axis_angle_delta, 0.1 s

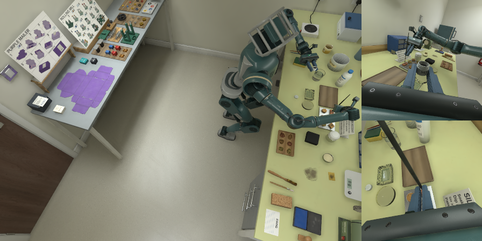R 597 -131 897, 1 69 -72, 100 -1 0, 5. L 401 85 975, 43 -90 -6, -90 -43 0, 24. Base. Camera -57 -1132 2184, -22 42 -88, 94 32 -8

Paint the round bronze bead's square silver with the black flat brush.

right position: -0.2 0.0 0.0; gripper: 0.0
left position: 0.0 0.0 0.0; gripper: 0.0
base: 0.0 0.0 0.0
